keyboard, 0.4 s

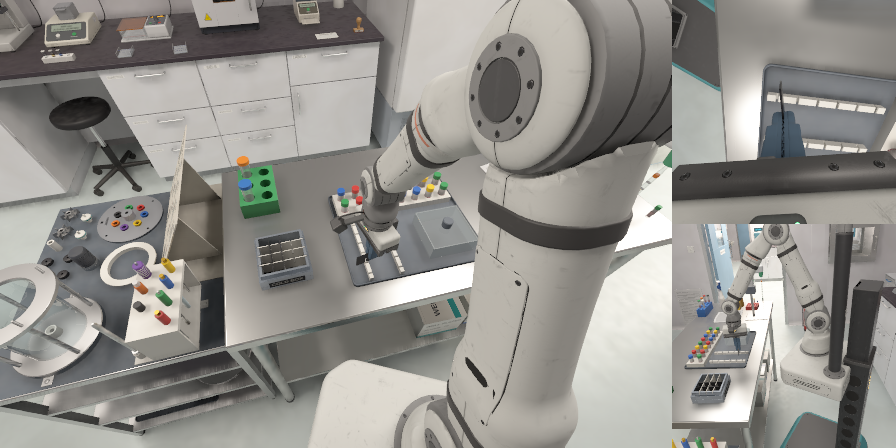R 85 604 402, 0 100 1, -43 -1 90, 1. Base. Head 13 51. Camera 700, 0 78 63, 100 0 0

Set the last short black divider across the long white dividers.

> a38 r1 w4 q16 x1
